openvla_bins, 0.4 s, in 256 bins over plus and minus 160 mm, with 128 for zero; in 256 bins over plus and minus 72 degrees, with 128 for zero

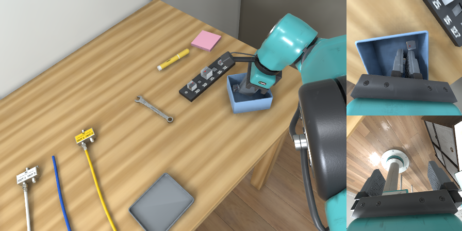R 476 -105 435, 15 56 82, 94 -35 7, 94. L 206 -76 711, -22 48 85, 23 -82 52, 9. Camera 596, -15 -56 -82

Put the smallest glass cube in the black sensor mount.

128 128 128 128 128 128 255 94 95 101 134 134 141 0
